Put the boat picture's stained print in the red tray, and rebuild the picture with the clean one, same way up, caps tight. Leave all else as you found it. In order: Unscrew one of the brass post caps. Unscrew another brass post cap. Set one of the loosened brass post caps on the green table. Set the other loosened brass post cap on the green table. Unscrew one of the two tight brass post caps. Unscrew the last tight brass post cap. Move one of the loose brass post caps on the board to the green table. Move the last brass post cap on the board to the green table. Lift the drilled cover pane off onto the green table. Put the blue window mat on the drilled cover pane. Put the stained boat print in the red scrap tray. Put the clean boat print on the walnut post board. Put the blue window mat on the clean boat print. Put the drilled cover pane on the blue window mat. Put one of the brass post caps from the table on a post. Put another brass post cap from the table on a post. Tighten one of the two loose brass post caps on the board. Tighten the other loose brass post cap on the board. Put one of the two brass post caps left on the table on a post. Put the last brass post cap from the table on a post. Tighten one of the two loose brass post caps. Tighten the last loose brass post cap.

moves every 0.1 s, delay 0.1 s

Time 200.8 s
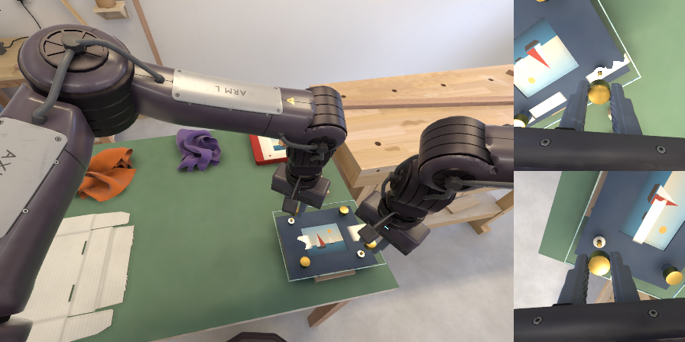C550 R563627307500600500436500577021e620527272 L523627328500600500411500545022e455533311 E502550

hold
hold
R499501499 L499502499
R499505499e500507504 L499505499500499500500
R499509499e501512505 L499509499
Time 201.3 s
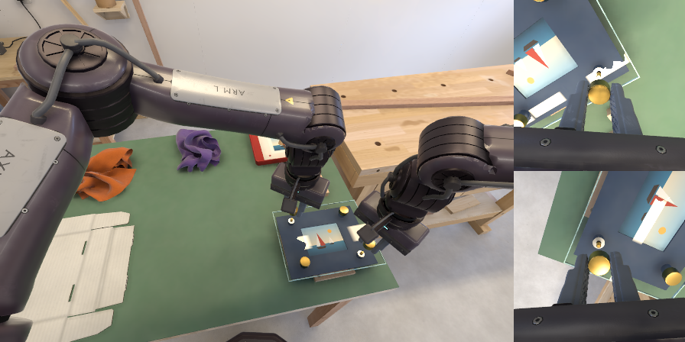C550 R563627307500600500436500577021e620528272 L523627328500600500411500545022e455534311 E502550

R499512498500501500500e499512506 L499512500500499500500
R499514498e499510506 L499514500500499500500
R498513499e500510505 L499513499500499500500
R498510499e500510504 L499510499
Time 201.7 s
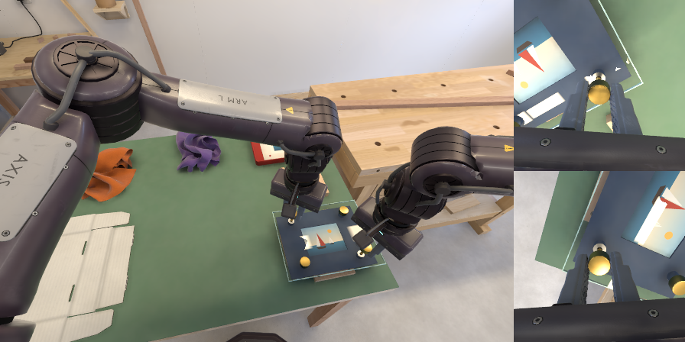C550 R563633307500600500437500577021e620532274 L523633329500600500410500543022e456537312 E502550

R499507499e500509503 L499507499
R499504499 L499505499
R499503499 L499504499
R499503499
